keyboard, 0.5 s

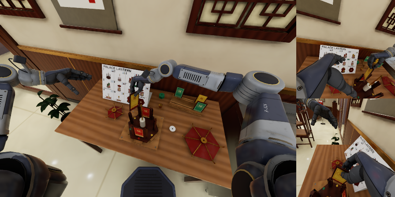R -76 431 393, -35 89 -29, -71 -5 70, 0, tips 15 37 124, 24 53 125, 6 52 125, -10 43 55, -22 42 51. L -319 348 381, 78 62 -11, -15 0 -99, 96, tips 15 12 123, 21 -106 124, 4 -106 125, -13 -107 122, -28 -104 102. Base. Camera 737, 0 77 64, 100 0 0

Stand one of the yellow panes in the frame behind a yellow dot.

R> d1 f9 w1 x1
